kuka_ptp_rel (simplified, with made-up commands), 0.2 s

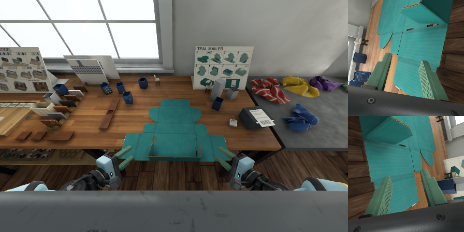R joints 60 73 -97 139 -42 -45 20, 361 -202 865, 79 45 -42, 47 0 88, 44. L joints 33 71 -67 139 -34 -40 7, 364 194 866, 79 -45 -42, -46 1 -89, 44. Torso joints 450. Base. Head 0 50. Camera 165 0 1360, 64 0 -77, 0 -100 0

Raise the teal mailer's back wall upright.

R: PTP_REL {A1 -7.42, A2 -1.70, A3 -1.50, A4 -2.00, A5 -17.35, A6 -5.78, A7 5.25}
L: PTP_REL {A1 -8.66, A2 -1.54, A3 0.25, A4 -1.89, A5 -20.25, A6 -2.14, A7 8.11}
